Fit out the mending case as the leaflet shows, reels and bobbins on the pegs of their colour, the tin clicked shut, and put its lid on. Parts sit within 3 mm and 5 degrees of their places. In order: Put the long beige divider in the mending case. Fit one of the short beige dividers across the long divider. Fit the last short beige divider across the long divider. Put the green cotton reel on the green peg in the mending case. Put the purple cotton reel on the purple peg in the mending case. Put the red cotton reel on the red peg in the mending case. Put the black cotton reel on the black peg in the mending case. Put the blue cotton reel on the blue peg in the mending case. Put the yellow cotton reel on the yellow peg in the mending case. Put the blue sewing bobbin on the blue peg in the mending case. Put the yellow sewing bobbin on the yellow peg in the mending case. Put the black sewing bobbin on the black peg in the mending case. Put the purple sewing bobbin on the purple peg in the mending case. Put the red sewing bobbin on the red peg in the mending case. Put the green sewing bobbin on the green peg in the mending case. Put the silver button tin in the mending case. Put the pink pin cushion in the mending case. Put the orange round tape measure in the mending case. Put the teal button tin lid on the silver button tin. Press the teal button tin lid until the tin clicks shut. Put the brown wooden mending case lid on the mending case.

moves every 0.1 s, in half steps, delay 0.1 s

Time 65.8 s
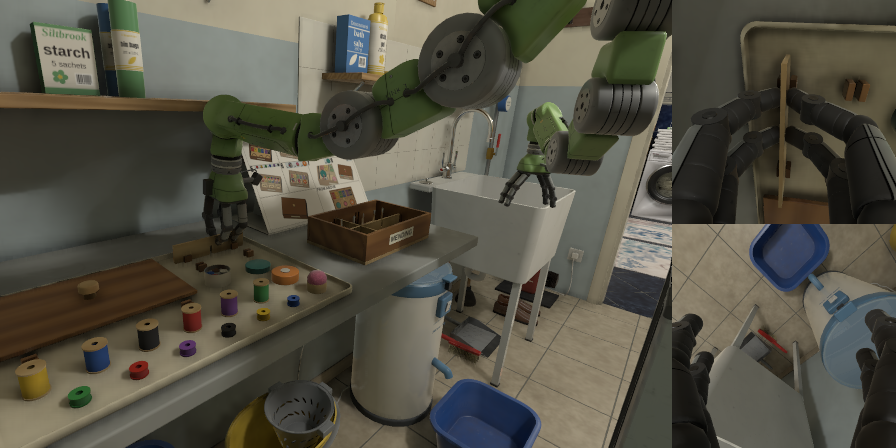C518 R654570539500600500400500492126t518426647i518574647m482574647r482426647e637523466 L442575445491599508574512434000t519507646i518492646m482492646r482507646e511510395

L501436498
L506418499500502500500
Re499502502 L526416506498512499500e509480505
L553426515497524500500
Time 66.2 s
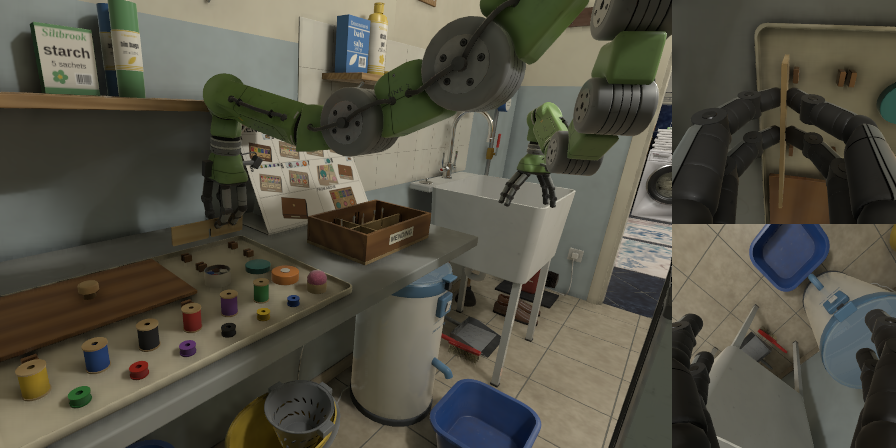C518 R654570539500600500400500492126t518426647i518574647m482574647r482426647e637523466 L443564445490599508573513433000t519507646i518492646m482492646r482507646e511508395

L574456520496534499500
L585484523496538499500
L588498526496540499500
L588500526496540499500
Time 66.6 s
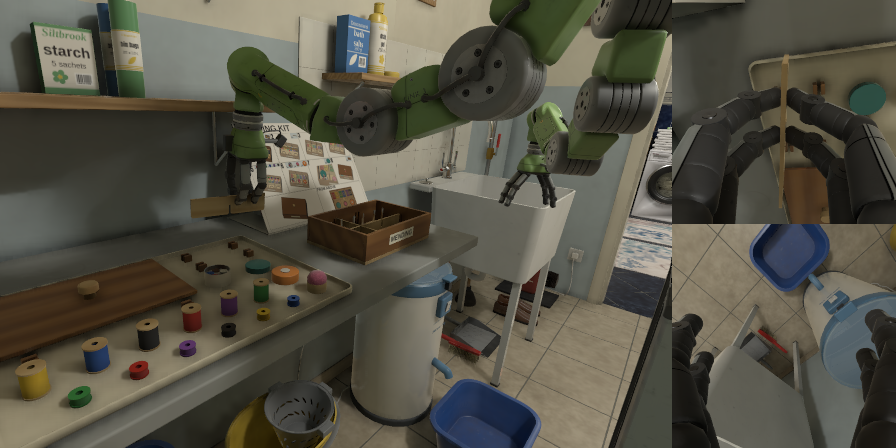C518 R654570539500600500400500492126t518426647i518574647m482574647r482426647e637524466 L456554450492599508558512419000t519507646i518493646m482492646r482507646e518509396

L586500524494540498500
L586500524494540498500
L586500524497540497500
L586500524497540497500
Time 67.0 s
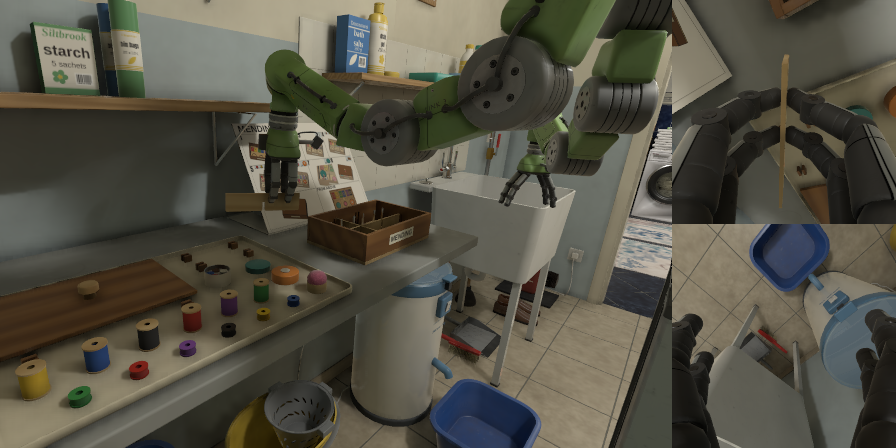C518 R654570539500600500400500492126t518426647i518574647m482574647r482426647e637524466 L473554455494600507533509406000t519507646i518493646m482492646r482507646e528512396

L585498523496540499500
L585500523496538499500
L585500523496538499500
L586500524497540497500
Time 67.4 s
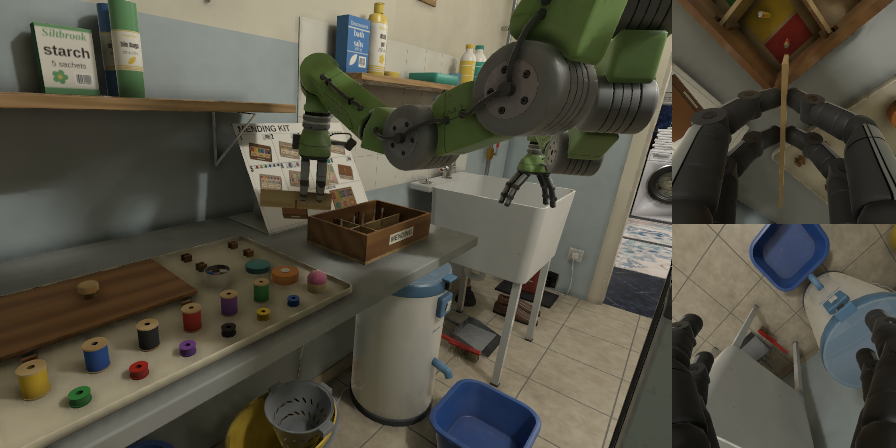C518 R654570539500600500400500492126t518426647i518574647m482574647r482426647e637524466 L491554461496600506505506400000t519507646i518493646m482492646r482507646e536514397

L583498525498540499500
L585498523498538499500
L585498523496538499500
L586500524496540499500
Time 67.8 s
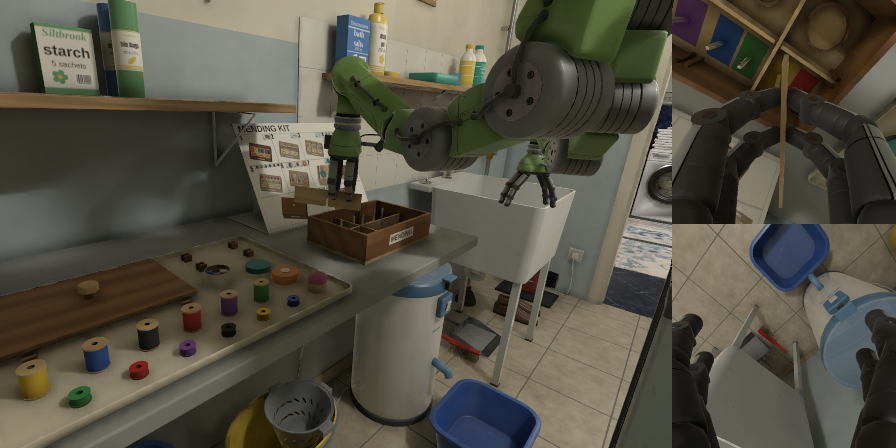C518 R654570539500600500400500492126t518426647i518574647m482574647r482426647e637524466 L509554467498600505477504403000t519507646i518493646m482492646r482507646e543514398

L586500524496540499500
L585498523498538499500
L582498523498538499500
L577500522498536499500
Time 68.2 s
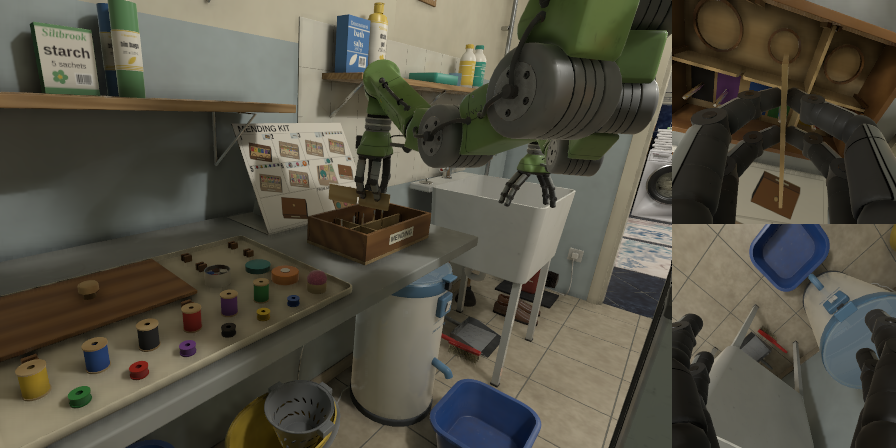C518 R654570539500600500400500492126t518426647i518574647m482574647r482426647e637524466 L526554473499600502451501413000t519507646i518493646m482492646r482507646e550513400

L558510517498528499500
L538520508498518499500
L517514501
L504504498
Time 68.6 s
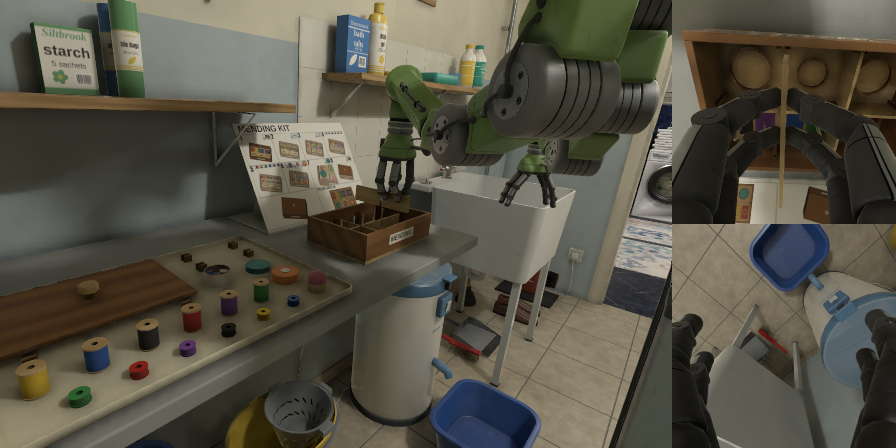C518 R654570539500600500400500492126t518426647i518574647m482574647r482426647e637524466 L539556477499600500434500425000t519507646i518493646m482492646r482507646e554513403

hold
hold
hold
L501500496501500498500
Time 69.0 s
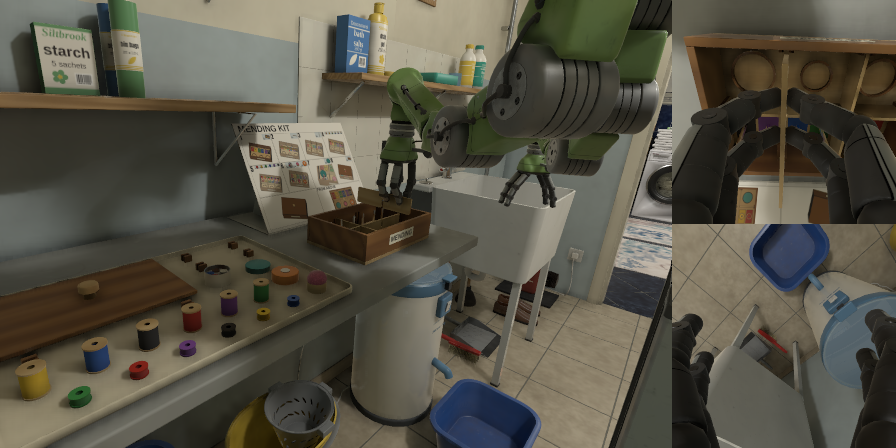C518 R654570539500600500400500492126t518426647i518574647m482574647r482426647e637524466 L540557477499600500434500425000t519507646i518493646m482492646r482507646e554513403

L499500494504500498500
L499500494505502497500
L499498494505502497500
hold
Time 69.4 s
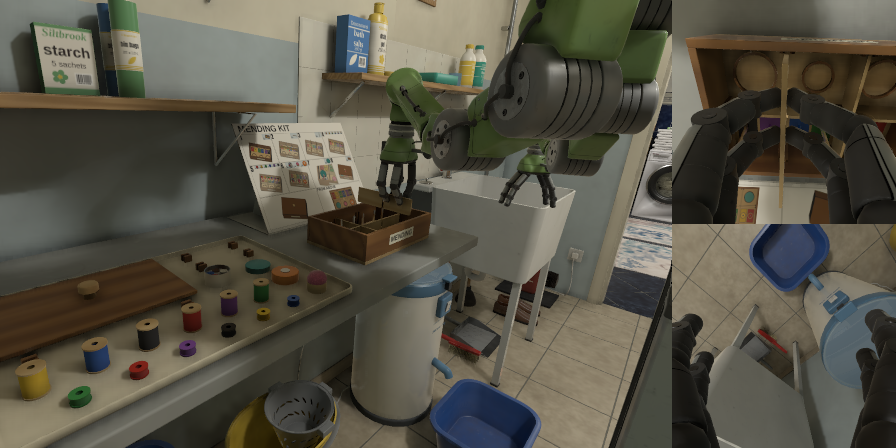C518 R654570539500600500400500492126t518426647i518574647m482574647r482426647e637524466 L540557477501600503433503426000t519507646i518493646m482492646r482507646e554514402

L498500496501500498500
L500504497
L500506497
L500508497
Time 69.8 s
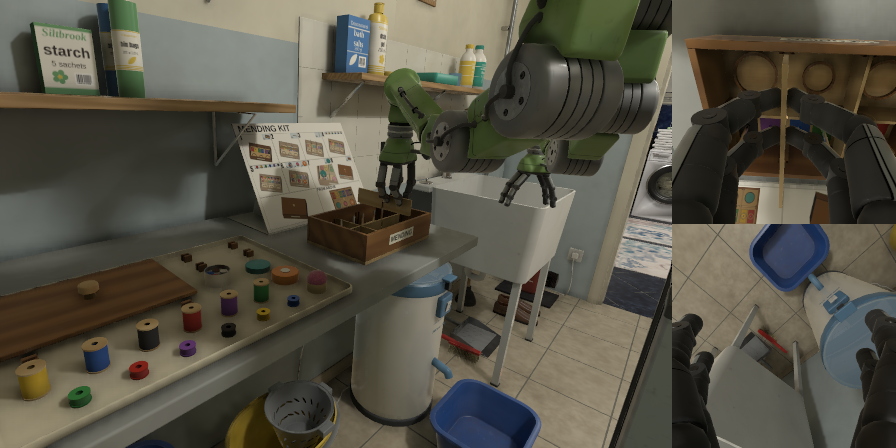C518 R654570539500600500400500492126t518426647i518574647m482574647r482426647e637524466 L540558476502600504433504426000t519507646i518493646m482492646r482507646e554515401

L500510497
L501512496
L501514496
L501520496
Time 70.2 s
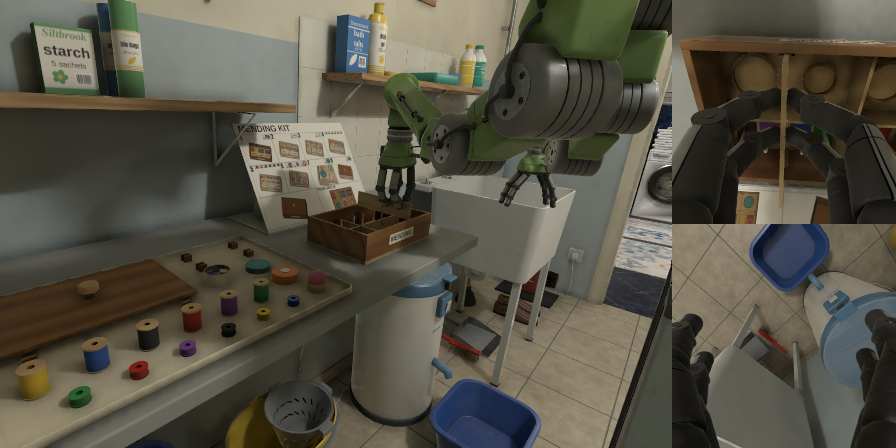C518 R654570539500600500400500492126t518426647i518574647m482574647r482426647e637524466 L540560476502600504433504426000t519507646i518493646m482492646r482507646e554516401

L500522497
L500522497
L500522497
L501532498
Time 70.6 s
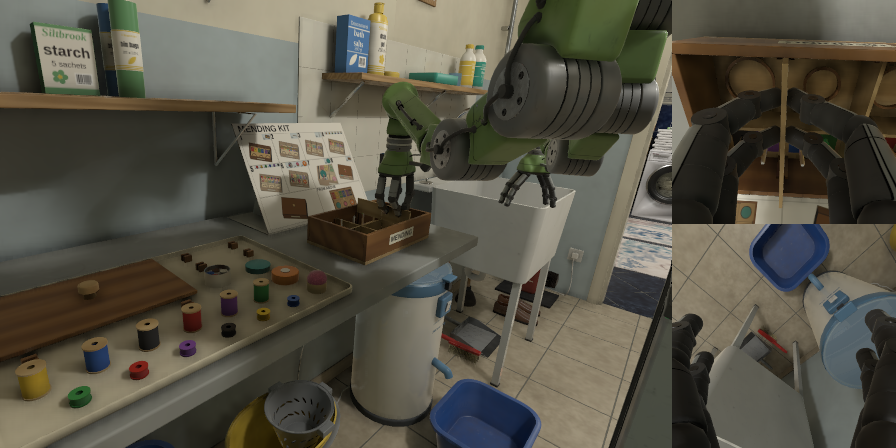C518 R654570539500600500400500492126t518426647i518574647m482574647r482426647e637524466 L539565476502600504433504426000t519507646i518493646m482492646r482507646e554518400

L500540497t499488494i501517492m501517491r501481490
L501536496
L500526497
L500514497
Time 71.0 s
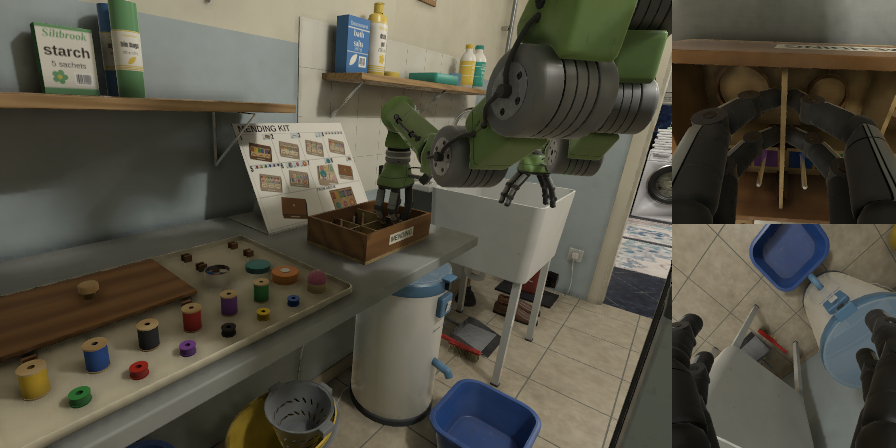C518 R654570539500600500400500492126t518426647i518574647m482574647r482426647e637524466 L540572476502600504433504426000t518507646i518493646m482492646r482507646e554520399

hold
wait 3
Lt500491496i501513494m501513494r501486493
Lt500497499i500504498m500505498r500495498
Lt500501500i500499500m500499500r500501500
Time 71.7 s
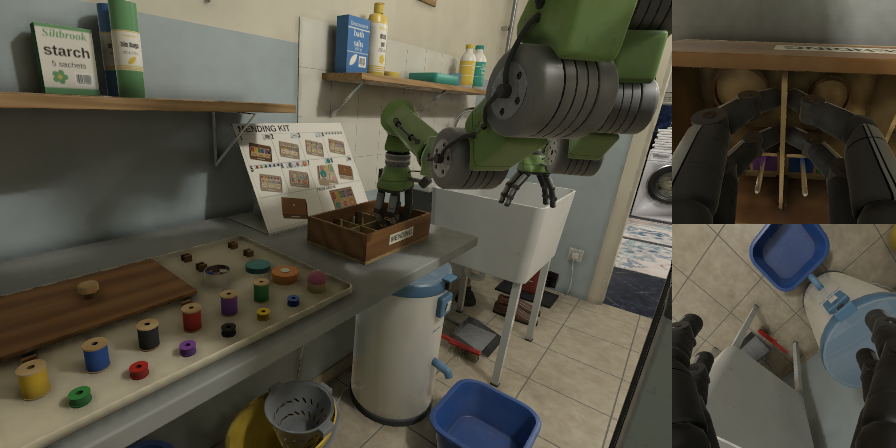C518 R654570539500600500400500492126t518426647i518574647m482574647r482426647e637524466 L540574476502600504433504426000t518507646i518492646m482492646r482507646e554521399

Lt500501500i500499500m500499500r500501500
Lt500502500i500499500m500499500r500502500
Lt500502500i500498500m500498500r500502500
Lt500506500i500494500m500494500r500506500
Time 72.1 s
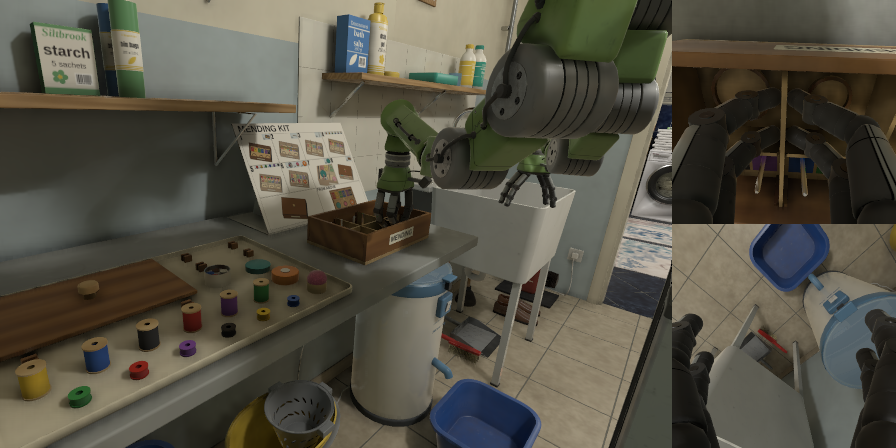C518 R654570539500600500400500492126t518426647i518574647m482574647r482426647e637524466 L540574476502600504433504426003t518510646i518490646m482490646r482510646e554521399

Lt500506500i500494500m500494500r500507500
Lt500505500i500495500
Lm500497500
L500496497
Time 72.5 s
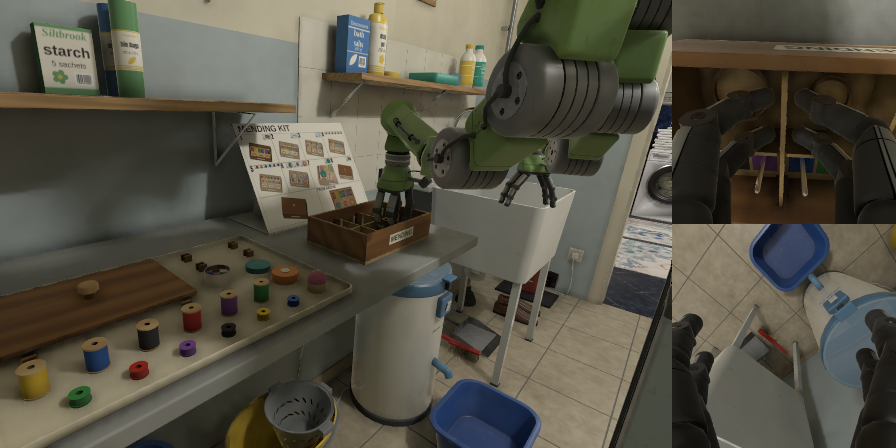C518 R654570539500600500400500492126t518426647i518574647m482574647r482426647e637524466 L540574476502600504433504426016t518516646i518484646m482484646r482516646e554521399

L500482497
L500464497
L501442498
L503428497
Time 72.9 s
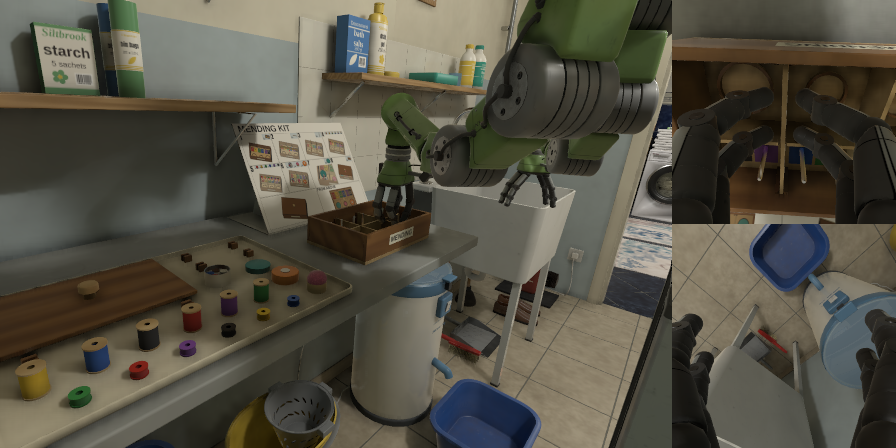C518 R654570539500600500400500492126t518426647i518574647m482574647r482426647e637524466 L539569476502600504433504426017t518516646i518484646m482483646r482517646e554520399

L500432497
L500450497
L500474497
hold
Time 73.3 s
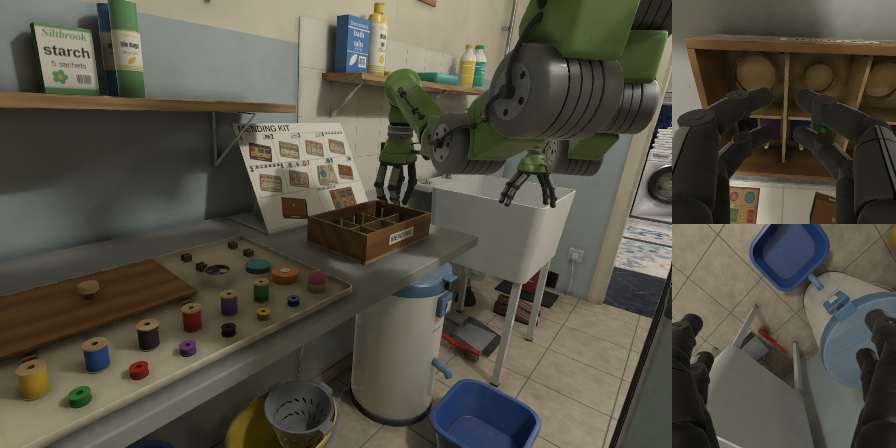C518 R654570539500600500400500492126t518426647i518574647m482574647r482426647e637524466 L540557476502600504433505426017t518516646i518484646m482483646r482517646e554515401

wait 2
Li500499501m500500501
Lt500497503i500502502m500502502r500498502
Lt500474500i500503506m500504506r500500506
Lt500454491i500506507m500506507r500494507
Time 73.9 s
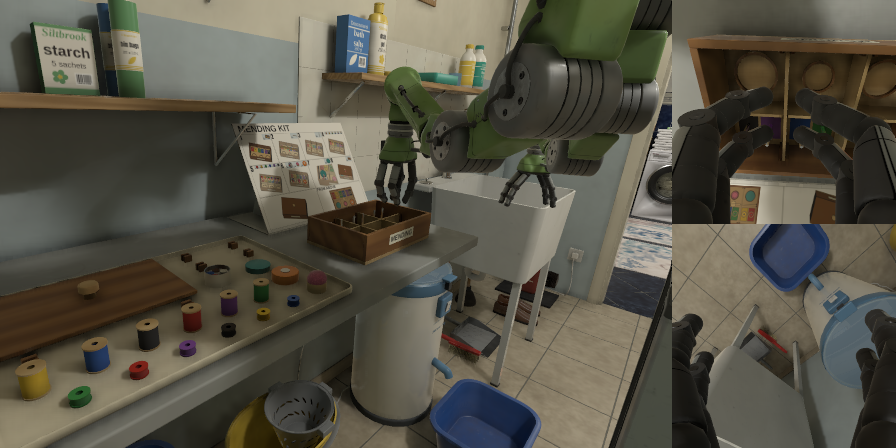C518 R654570539500600500400500492126t518426647i518574647m482574647r482426647e637524466 L540556476502600504433504426017t518516647i518483647m482483647r482517647e554515401

Lt500453484i500505506m500506506r500493506
Lt500465483i500508503m500506503
Lt500477486i500515500r500495501
Lt500487491i500512499m500506499r500494499
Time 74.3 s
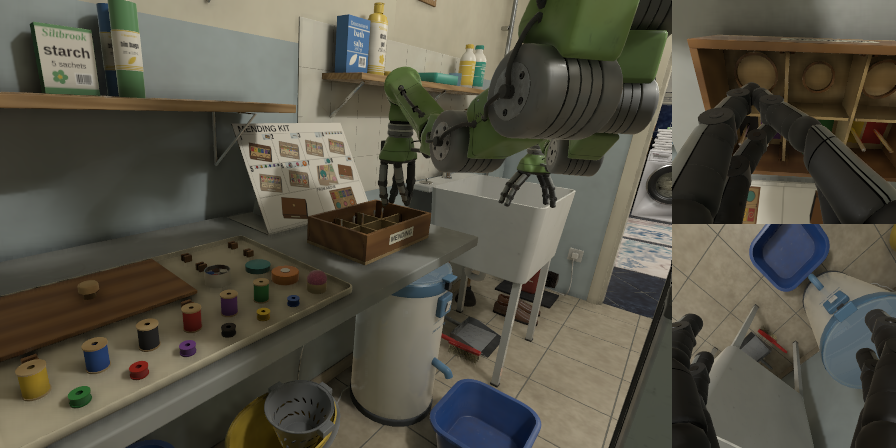C518 R654570539500600500400500492126t518426647i518574647m482574647r482426647e637524466 L540556476502600504433504426000t518480645i518471657m482488655r482512655e554515401

Lt500490491i500542489m500530486r500466484
Lt500497493i500582434m500562428r500437426
Lt500507491i500562380m500538377r500464376
Lt501508488i500528368m500514368r500491367
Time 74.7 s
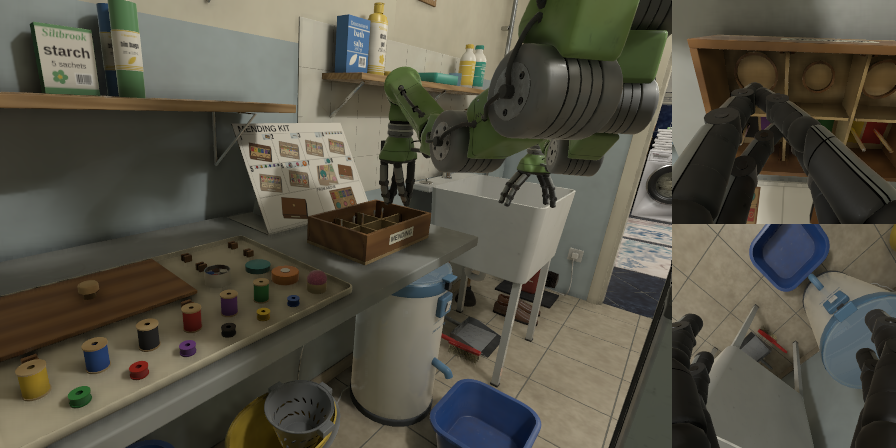C518 R654570539500600500400500492126t518426647i518574647m482574647r482426647e637524466 L540556476502600504433504426000t518486647i518480656m482495653r482503653e554515401

Lt501502489i500521370m500511368r500493368
Lt501496492i500512373m500510369r500494368
Lt500492493i500506376m500509370r500495369
Lt500491493i500503377
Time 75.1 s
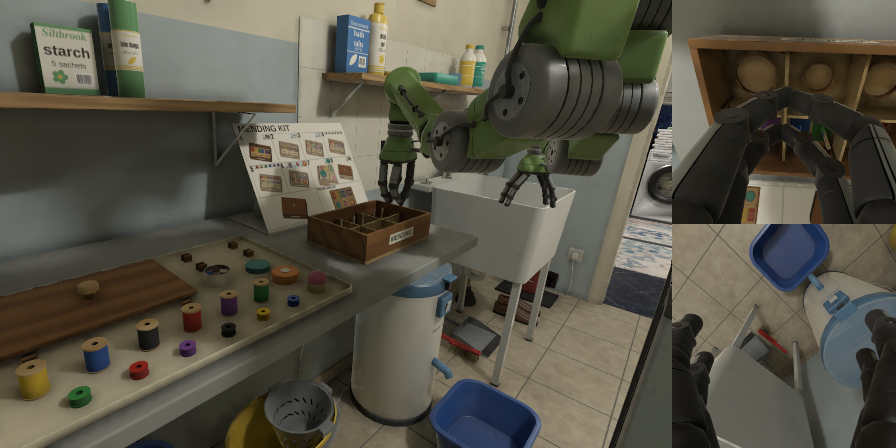C518 R654570539500600500400500492126t518426647i518574647m482574647r482426647e637524466 L540556476502600504433504426000t518509642i518503648m482494650r482502649e554515401

Lt500492495m500515374r500489374
Lt500485497i500509387m500532385r500471385
Lt500476498i500522414m500543418r500462418
Lt500463495i500523465m500536470r500468472
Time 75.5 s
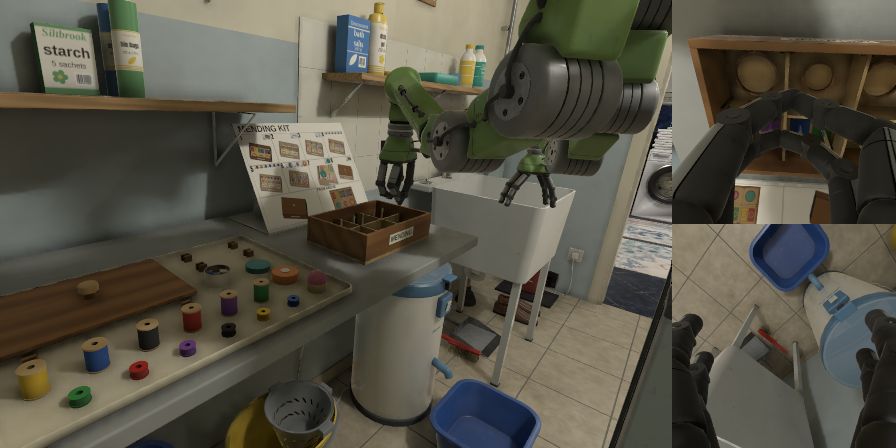C518 R654570539500600500400500492126t518426647i518574647m482574647r482426647e637524466 L540556476502600504433504426000t518512638i518507645m482494638r482502637e554515401

Lt501457488i500502500m500504516r500497516
Li500488508m500488524r500515524
Lt501476486i500497506m500489516r500513517
Lt500482486i500502502m500493507r500508507
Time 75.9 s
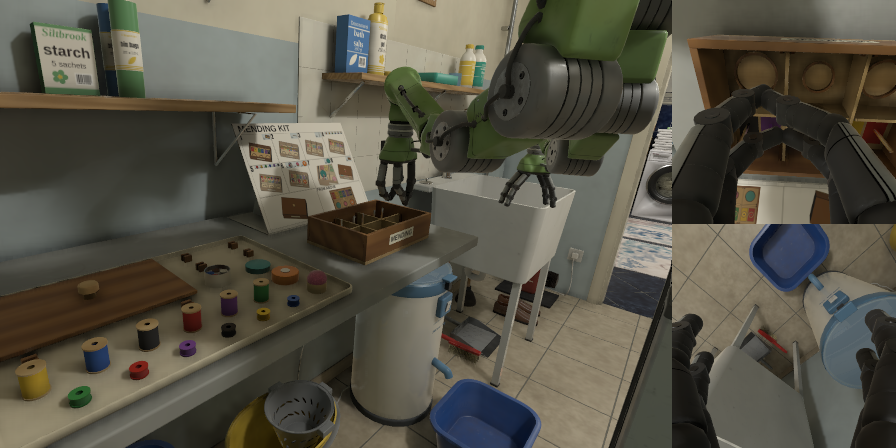C518 R654570539500600500400500492126t518426647i518574647m482574647r482426647e637524466 L540556476502600504433504426000t518485642i518479655m482492648r482507648e554515401

Lt500486488i500505500m500500502r500499501
Lt500492493i500486499m500502500r500497500
Lt500511501i500487499m500503500r500497500
Lt500517503i500488499r500497501
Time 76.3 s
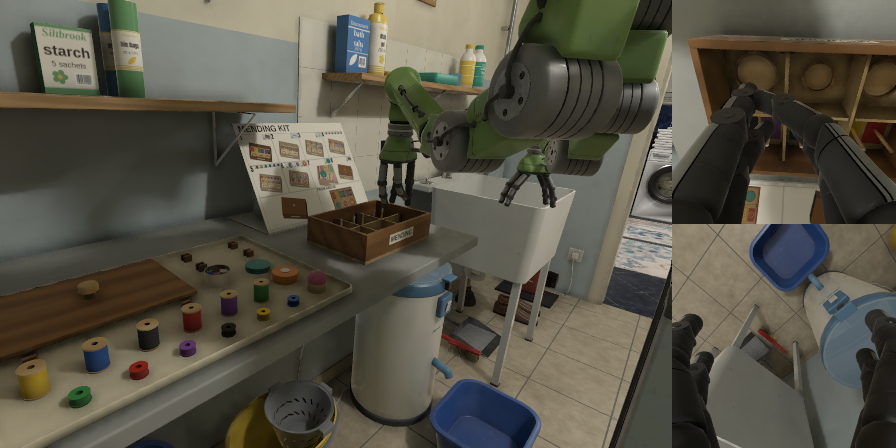C518 R654570539500600500400500492126t518426647i518574647m482574647r482426647e637524466 L540556476502600504433504426000t518480640i518467658m482485655r482515655e554515401

Lt500534514i500489499m500502500
Lt500538513i500490499m500502500r500497500
Lt500537509i500490498m500502500
Lt500537502i500491498
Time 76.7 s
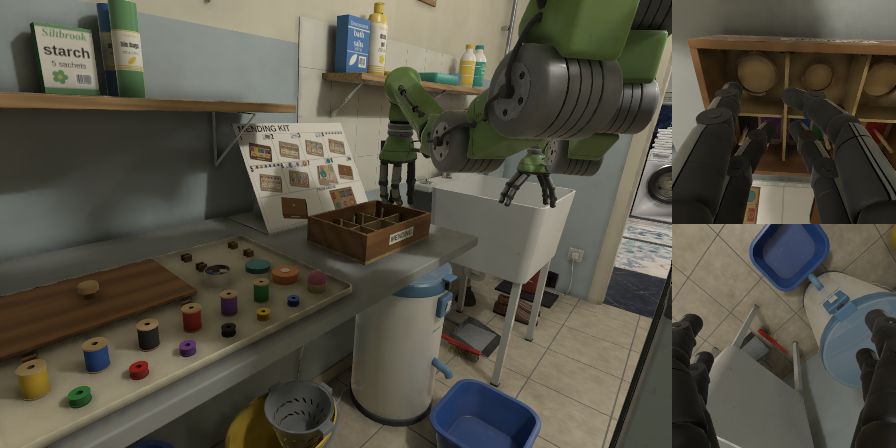C518 R654570539500600500400500492126t518426647i518574647m482574647r482426647e637524466 L540556476502600504433504426042t518513652i518454657m482487655r482512656e554515401

Lt500536497i500491498r500499500
Lt500533494m500501500r500499500
Lt500531490i500491498
Lt500529487i500492498
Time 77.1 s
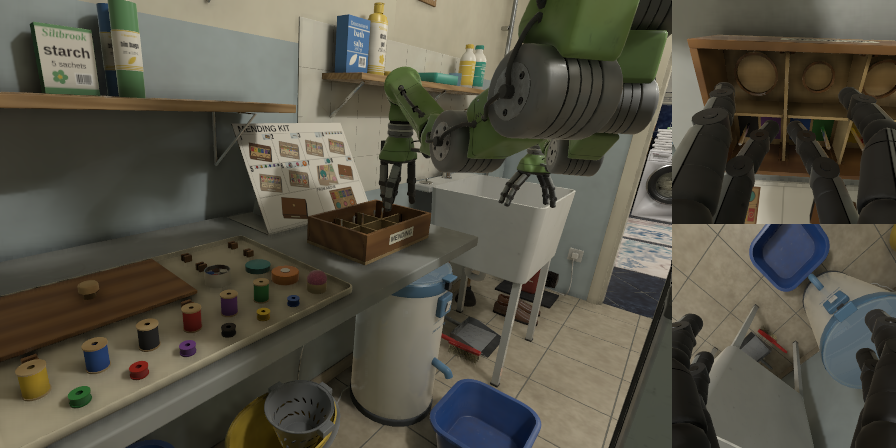C518 R654570539500600500400500492126t518426647i518574647m482574647r482426647e637524466 L540556476502600504433504426094t518559652i518449656m482488655r482511655e554515401

Lt500528485i500492498m500501500
Li500492498r500499500
L499498494500498500500t500508495i500495499
L493498486500492500500t500505497i500496499
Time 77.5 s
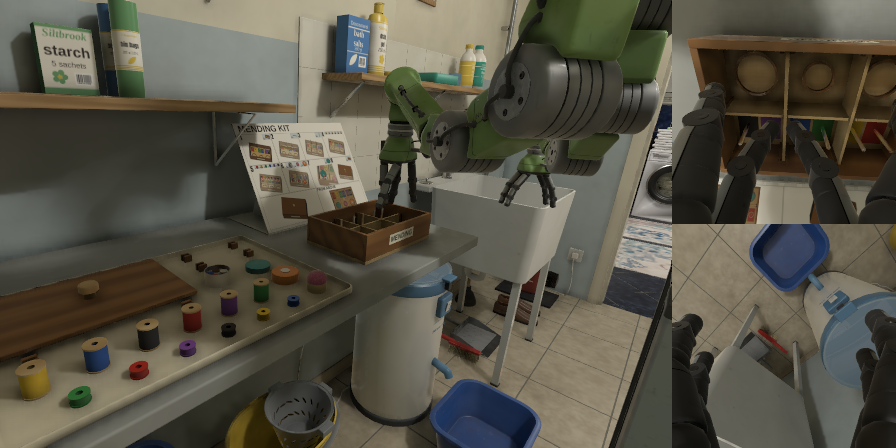C518 R654570539500600500400500492126t518426647i518574647m482574647r482426647e637524466 L540556476502600504433504426126t518594636i518441654m482489655r482510655e554515401

L483498476500486500500t500504497i500496498
L469500462499476502500t500505497i500496498
L460500448499468502500t500505496i500496498
L455500442499462502500t500505496i500495499
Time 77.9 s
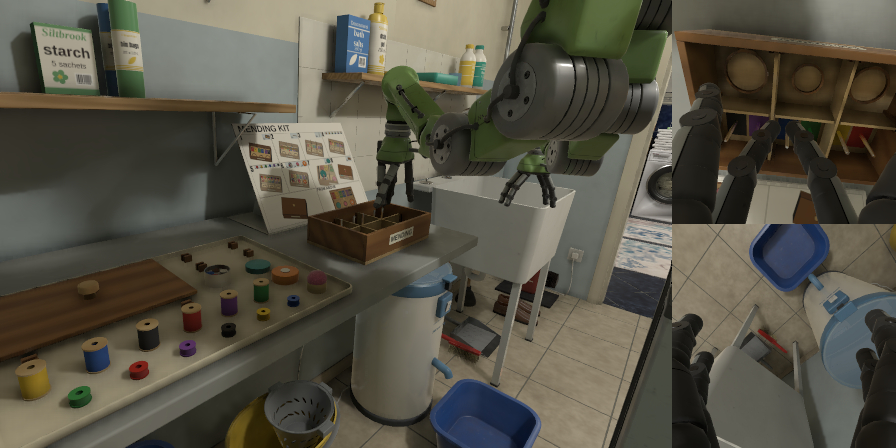C518 R654570539500600500400500492126t518426647i518574647m482574647r482426647e637524466 L536556472502600504441504420126t518599632i518439653m482490655r482509655e553516398

L453500441499462502500t500504496i500495499
L453502441497462503500i500496498
L453502441497460503500t500501499i500496498
L453502441497460503500t500501499i500496498
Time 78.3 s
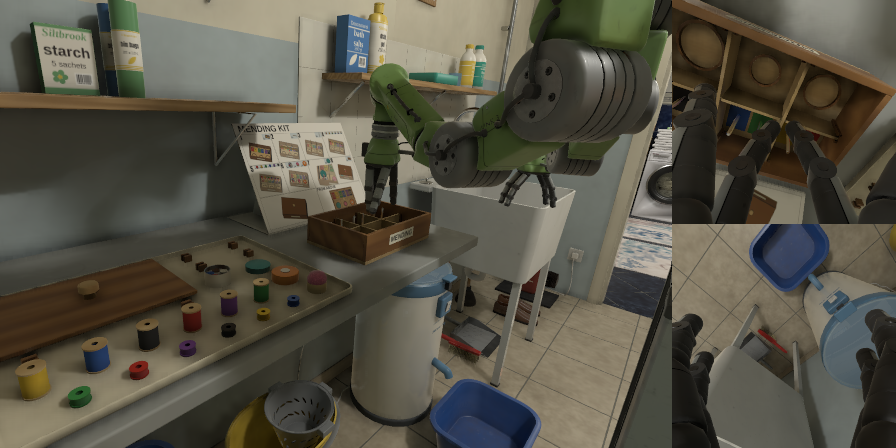C518 R654570539500600500400500492126t518426647i518574647m482574647r482426647e637524466 L527557460500600503464503407126t518605627i518435652m482490655r482509655e552519389

Re500502500 L453502441497460503500i500495498e498494465
L453500441497462503500
L453500438497462503500
L452502439499460502500
